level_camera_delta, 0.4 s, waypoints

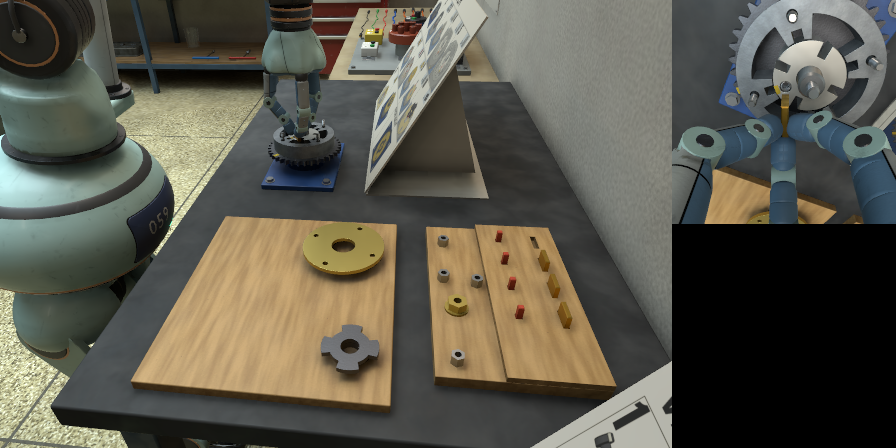R -70 294 709, -2 100 -3, 98 1 -18, 3, tips 0 -9 147, 9 5 146, -8 4 146. Base. Camera 1246, -2 57 82, 100 3 0

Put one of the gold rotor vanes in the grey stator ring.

R501496498500500500497t500504498i496496497m503498499 B500500500
